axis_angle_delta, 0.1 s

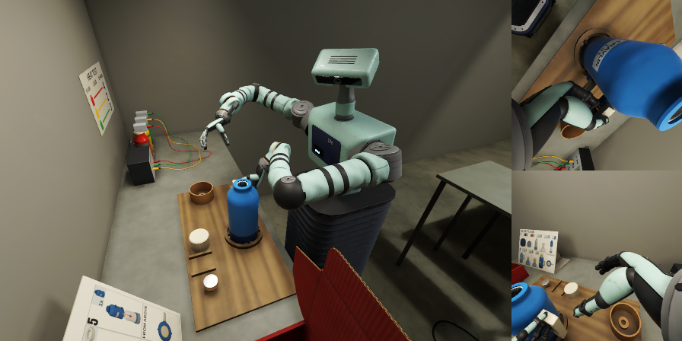R 506 -143 308, 0 74 -67, 100 0 1, 73, tips 12 -4 105, 18 82 105, 4 82 105. L 457 -22 186, 100 2 -1, 1 -2 100, 8, tips 13 -29 105, 18 -50 105, 4 -50 105. Base. Camera 639 661 707, -29 -79 -54, -94 34 1

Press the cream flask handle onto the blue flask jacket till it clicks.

right position: 0.0 0.0 0.0; gripper: 7.3; thumb: 0.0 -0.1 0.0; middle: 0.0 0.1 0.0
left position: 0.0 0.0 -0.1; gripper: 0.0; thumb: 0.5 -3.5 -2.0; index: -0.2 2.3 -1.2; middle: 0.0 1.2 -0.6
base: 0.0 0.0 0.0
